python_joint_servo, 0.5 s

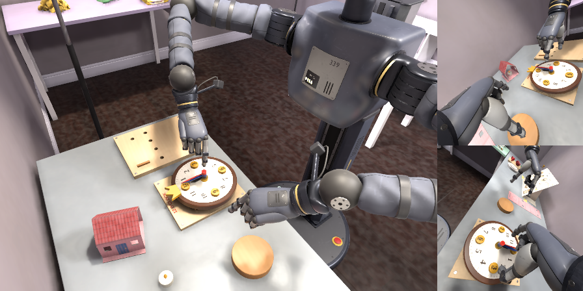R joints 102 50 -117 114 103 -35 -19, 465 -114 122, 0 0 -100, 29 96 0, 50, tips 15 5 121, 14 97 123, 7 43 74, -10 40 66, -21 39 60. L joints 94 67 -106 120 83 -31 21, 487 162 155, -1 -28 -96, -79 60 -16, 65, tips 15 7 124, 15 -102 125, 6 -44 74, -10 -40 66, -22 -39 59. Torso joints 654. Base. Camera 787 428 726, -43 -60 -68, -82 58 1
right.servo_j([1.788, 0.875, -2.040, 1.982, 1.793, -0.616, -0.339])
right.gripper.move(0.050)
right.move_thumb(0.015, 0.005, 0.121)
right.move_index(0.014, 0.097, 0.123)
right.move_middle(0.007, 0.043, 0.074)
right.move_ring(-0.010, 0.040, 0.066)
right.move_little(-0.021, 0.039, 0.060)
left.servo_j([1.644, 1.164, -1.844, 2.090, 1.447, -0.542, 0.371])
left.gripper.move(0.065)
left.move_thumb(0.015, 0.007, 0.124)
left.move_index(0.015, -0.102, 0.125)
left.move_middle(0.006, -0.044, 0.074)
left.move_ring(-0.010, -0.040, 0.066)
left.move_little(-0.022, -0.039, 0.059)
torso.move(0.654)
base.move(0.000, 0.000, 0.000)

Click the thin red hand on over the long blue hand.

right.servo_j([1.877, 1.082, -2.033, 2.093, 1.784, -0.707, -0.292])
right.gripper.move(0.054)
right.move_thumb(0.016, -0.001, 0.124)
right.move_index(0.015, 0.094, 0.125)
left.servo_j([1.642, 1.163, -1.845, 2.087, 1.448, -0.540, 0.367])
left.gripper.move(0.066)
left.move_thumb(0.015, 0.008, 0.125)
left.move_little(-0.021, -0.040, 0.059)
